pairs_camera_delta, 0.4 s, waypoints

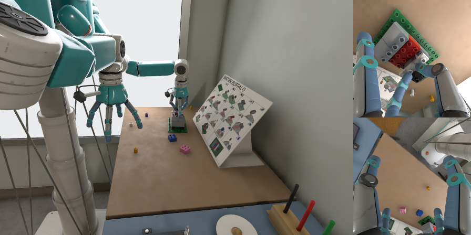R -181 21 578, -6 90 43, -5 -43 90, 126, tips 0 -73 123, 72 0 123, 0 72 123, -72 0 123. L 12 -46 1010, -5 85 52, -100 -2 -5, 11, tips 0 16 123, 85 0 118, 0 -9 124, -86 0 117. Base. Camera 478, 6 -90 -42

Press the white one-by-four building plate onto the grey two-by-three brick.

R: position x=+0 y=+0 z=+0 | L: position x=-1 y=+12 z=+5 rotation rx=-0.2 ry=-0.7 rz=+1.4 grip=-11 thumb thumb_x=+0 thumb_y=-14 thumb_z=-7 index index_x=+0 index_y=+0 index_z=+0 middle middle_x=+0 middle_y=+22 middle_z=-14 ring ring_x=-1 ring_y=+0 ring_z=+0 | base forward=+0 left=+0 turn_left=+0.0
